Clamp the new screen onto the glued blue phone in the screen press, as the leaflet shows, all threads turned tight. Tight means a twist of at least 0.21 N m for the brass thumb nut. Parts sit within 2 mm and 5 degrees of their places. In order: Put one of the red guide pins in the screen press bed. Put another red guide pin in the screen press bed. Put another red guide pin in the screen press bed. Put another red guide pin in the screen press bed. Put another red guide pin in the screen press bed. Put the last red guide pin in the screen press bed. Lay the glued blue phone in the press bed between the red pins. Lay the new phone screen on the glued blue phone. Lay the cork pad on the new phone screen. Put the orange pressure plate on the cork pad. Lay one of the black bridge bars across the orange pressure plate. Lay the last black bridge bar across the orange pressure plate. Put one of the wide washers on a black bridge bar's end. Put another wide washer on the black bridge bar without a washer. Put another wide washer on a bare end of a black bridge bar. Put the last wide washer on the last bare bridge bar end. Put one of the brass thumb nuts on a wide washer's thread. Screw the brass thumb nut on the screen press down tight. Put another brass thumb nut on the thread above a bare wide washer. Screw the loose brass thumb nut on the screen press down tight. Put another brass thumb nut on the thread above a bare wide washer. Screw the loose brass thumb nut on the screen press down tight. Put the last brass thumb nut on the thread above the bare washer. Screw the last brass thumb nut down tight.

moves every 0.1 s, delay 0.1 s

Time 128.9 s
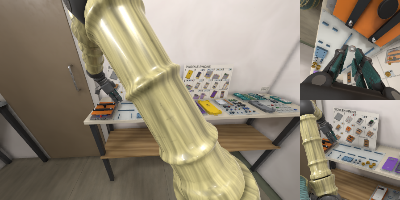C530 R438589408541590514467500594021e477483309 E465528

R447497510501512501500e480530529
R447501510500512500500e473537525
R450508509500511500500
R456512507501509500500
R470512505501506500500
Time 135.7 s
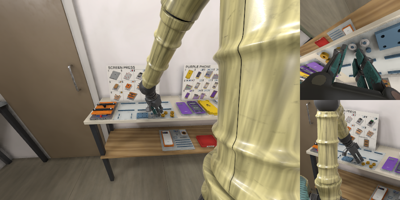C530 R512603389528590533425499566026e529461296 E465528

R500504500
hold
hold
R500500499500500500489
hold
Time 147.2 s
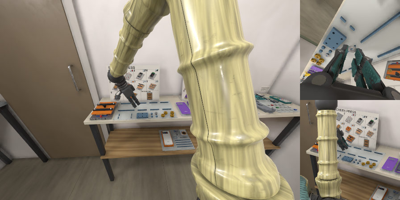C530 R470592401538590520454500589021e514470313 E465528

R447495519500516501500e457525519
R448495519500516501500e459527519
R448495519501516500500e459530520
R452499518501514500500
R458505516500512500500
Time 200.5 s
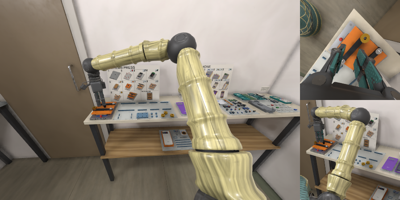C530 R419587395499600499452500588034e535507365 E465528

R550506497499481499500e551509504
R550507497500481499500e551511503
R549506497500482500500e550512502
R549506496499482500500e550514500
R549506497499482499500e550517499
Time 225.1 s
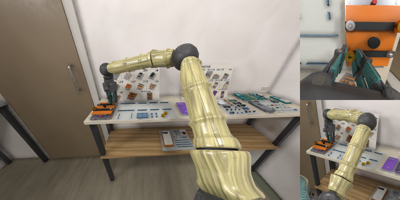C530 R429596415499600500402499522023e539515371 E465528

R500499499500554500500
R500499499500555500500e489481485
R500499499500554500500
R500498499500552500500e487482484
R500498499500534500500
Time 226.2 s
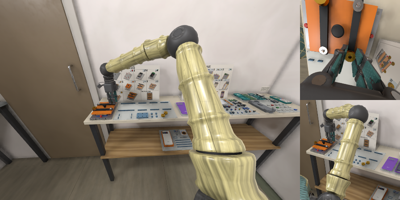C530 R429596415498600500507500600023e531502361 E465528

R500498499500491500500
R500500500500474499500e507510509
R500501500500456499500
R500501501500448500500e513520517
R500500500500447500500
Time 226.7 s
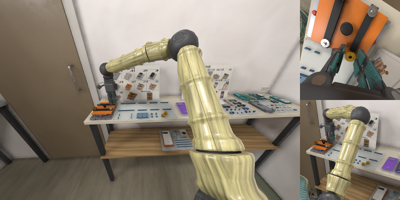C530 R429595415499600500469500595032e533506364 E465528

R500501500500446500500e512520515
R499500499500446500500
R500500500500446500500e510520513
R500500499500446500500
R500500499500446500500e507518511
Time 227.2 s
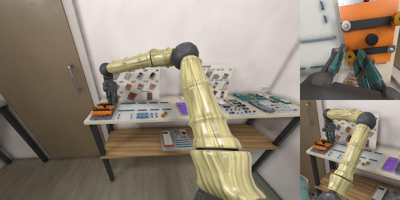C530 R429595415499600500403499525032e539516372 E465528

R499500499500446500500
R500500500500446500500e506518510
R499500500500445500500
R500500500500446500500e504516509
R500500499500446500500
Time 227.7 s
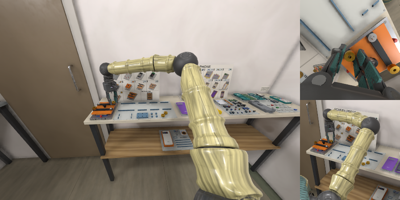C530 R429595415499600500428499430032e542525377 E465528

R500500499500447500500e504515507
R499500499501448500500
R499500500500449500500e503514506
R500500500500449500500
R500501500500449500500e503514506
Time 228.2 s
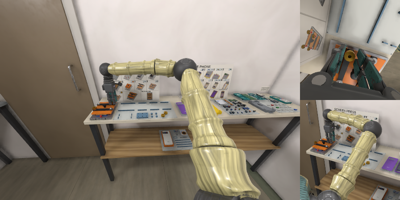C530 R429595415499600500519500402032e544533381 E465528

R500500499500448500500
R499499499500448500500e503511504
R499499499500449500500
R500500500500449500500e502511504
R500500500500448500500
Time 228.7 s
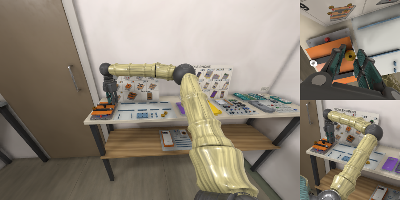C530 R429595415499600500592501460032e545539383 E465528

R500501500500448500500e501512504
R499499499501448500500
R499500499500453500500e501509503
R500499499500465500500
R500500500500479500485
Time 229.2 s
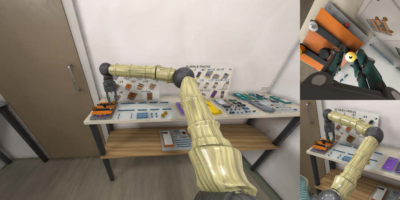C530 R429595415499600500586501551032e546544385 E465528

R500500499500493500500
R499500499500505500500e500503501
R499500499500516500500
R499500499500527500500
R499500499500540500493e500493497
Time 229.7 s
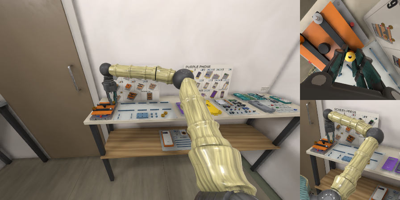C530 R429595415499600500582501557023e546545385 E465528

R499500499500548500504
R499500499500552500500e499491497
R499500499500552500500
R499500499500552500500e499490496
R499500499500552500500
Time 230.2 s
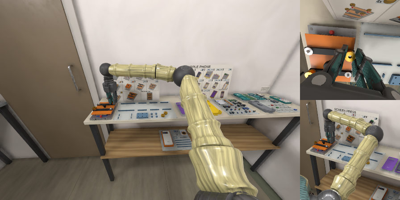C530 R429596415499600500597501476023e545540384 E465528

R499500499500552500500e499490496
R499500499500552500500
R499500499500552500500e500489495
R499500499500551500500
R499500499500552500500e498489495
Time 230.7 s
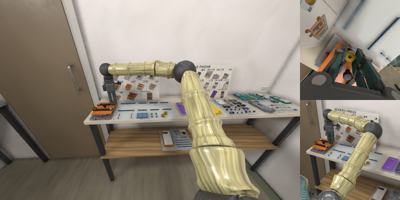C530 R429596416499600500535500406023e545534381 E465528

R499500499500553500500
R499500499500554500500e497487494
R499500499500554500500
R499500499500554500500e498486492
R499500499500554500500
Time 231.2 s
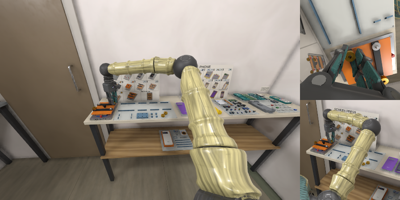C530 R429596416499600500448500415023e543527378 E465528

R499500499500554500500e495486492
R499500499500554500500
R499500499500554500500e494484490
R500500499500554500500
R500500499500554500500e493483489
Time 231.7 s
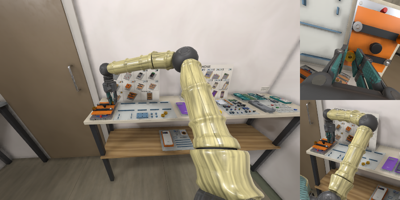C530 R429596415499600500400499509023e540518373 E465528

R500499499500554500500
R499499499500554500500e491482487
R499499499500555500500
R500499499500555500500e488481485
R500499499500552500500
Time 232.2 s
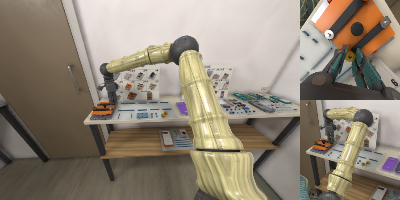C530 R429596415499600500455500589023e535508366 E465528

R500499499500535500500e491488490
R500499499500514500500
hold
hold
R500499499500496500510
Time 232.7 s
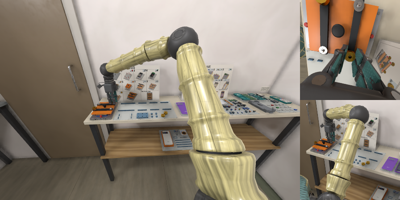C530 R429596415499600500506500600023e532503362 E465528

R500499499500489500509
R500499499500474500500e507510509
R499499499500459500500
R500499499500451500500e512519515
R500500499500449500500
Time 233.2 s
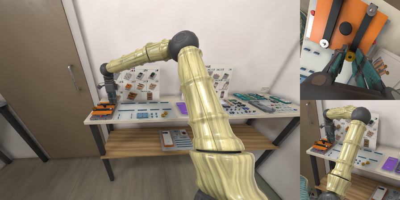C530 R429596415499600500471500596028e534506364 E465528

R500501501500451500500e510519514
R499500500500451500500
R500500500500452500500e508518512
R500500499500452500500
R500500500500452500500e507517511
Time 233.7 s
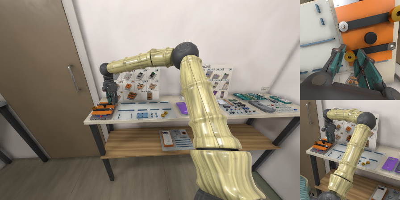C530 R429595415499600500406499534032e539516372 E465528

R499500499500451500500
R500500500500451500500e506515509
R500500499501451500500
R499500499501451500500e504515508
R499500499500451500500
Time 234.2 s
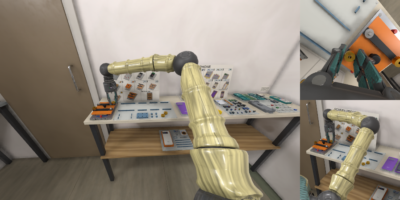C530 R429596415499600500416499446032e542524376 E465528

R500500501500452500500e504515507
R500500500500454500500
R500500499500463500500
R500499499500475500485e501507504
hold
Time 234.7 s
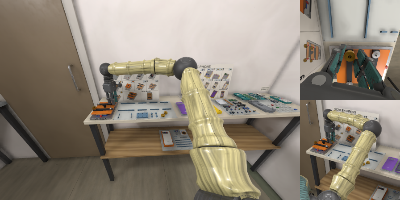C530 R429595415499600500484500401032e544530380 E465528

R500500500500501500500
R499500499500513500500
R499500499500523500500
R499500499500535500493e498492496
R499500499500544500500
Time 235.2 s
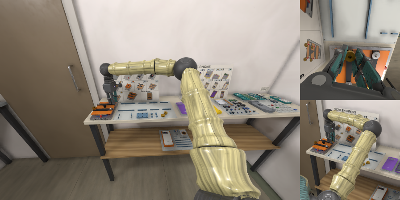C530 R429596415499600500477500403023e544530379 E465528

R499500499500548500500e496488494
R499500499500549500500
R500500499500548500500e496487493
R500500499499548500500
R500500499499549500500e495486492
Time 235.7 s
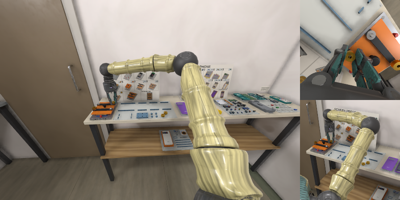C530 R429596415499600500411499455023e542523376 E465528

R499500499500549500500
R499500499500549500500e494485491
R499500499500549500500
R500500499500548500500e493485490
R500500499500548500500
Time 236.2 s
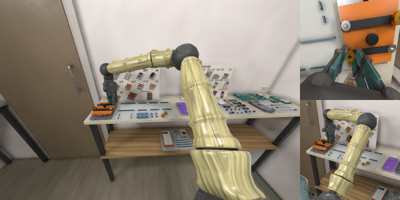C530 R429596415499600500410499544023e539515371 E465528

R500500499500548500500e491484488
R500500499500549500500
R500499499499549500500e489483487
R500499499499546500500
R500499499500528500500e492491492
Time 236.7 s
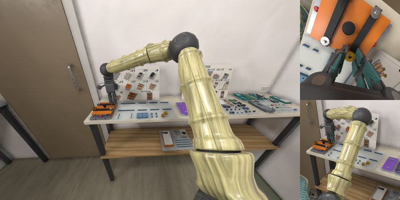C530 R429596415499600500480500598023e534506364 E465528

R500499499500510499500
hold
hold
R500499499500496500510
R500499499500489500509
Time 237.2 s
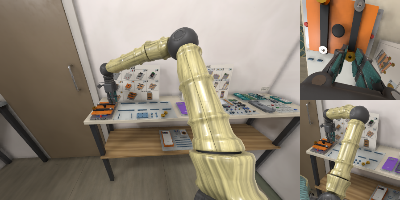C530 R429596415499600500505500600023e532504362 E465528

R500499499500471500500e507511510
R499500500500454500500
R500501501500447500500e512520516
R500501500500446500500e512521516
R500500500500445500500e510520515
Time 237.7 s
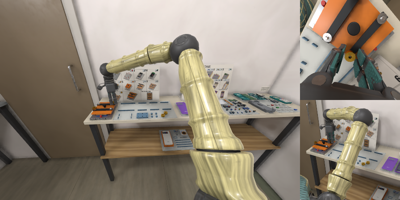C530 R429596415499600500447500585032e536510367 E465528

R500500500500446500500e509519513
R499500499500445500500e508519512
R499500499501445500500
R499500499501445500500e506517510
R500500499500445500500
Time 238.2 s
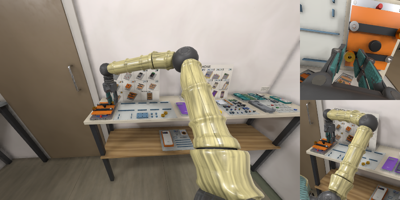C530 R429596415499600499400499509032e541519374 E465528

R500501500500446500500e505517510
R500500500500446500500
R500500499500447500500e504516508
R499500500500448500500
R499500500500448500500e502515507
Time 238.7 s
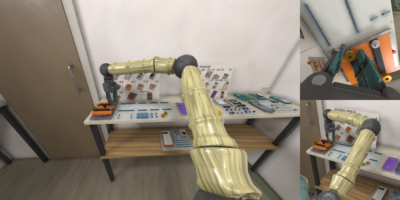C530 R429596415499600500448499414032e544528379 E465528

R500499499501448500500
R500500499501448500500e503513506
R500500500500448500500
R499501500500448500500e501513505
R499499499500448500500
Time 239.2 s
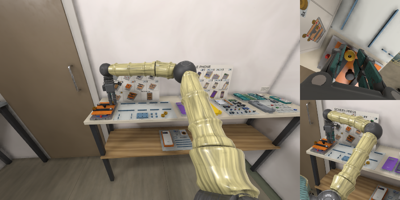C530 R429596415499600500542500409032e545535382 E465528

R500500499500449500500e501512505
R500499500500449500500
R500501500500455500500e501510504
R500500499500467500500
R500499499501482500480
